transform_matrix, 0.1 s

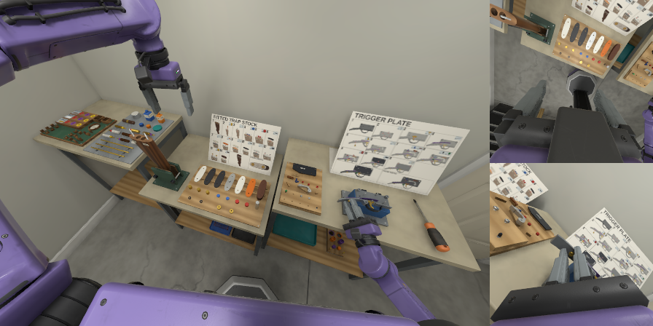R 452 -372 942, 100 7 0, 4 -54 84, 14. L 545 263 1257, 0 0 -100, 0 -100 0, 94. Base. Camera 127 7 1529, 64 6 -77, 9 -100 0
right matrix: -0.059 0.038 0.998 0.452 0.841 -0.537 0.070 -0.372 0.538 0.843 0.000 0.942; gripper: 0.014
left matrix: 1.000 0.000 0.001 0.545 0.000 -1.000 0.000 0.263 0.001 0.000 -1.000 1.257; gripper: 0.094
base: 0.000 0.000 0.000

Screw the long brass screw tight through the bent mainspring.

right matrix: -0.069 0.002 0.998 0.452 0.997 0.025 0.069 -0.372 -0.025 1.000 -0.004 0.942
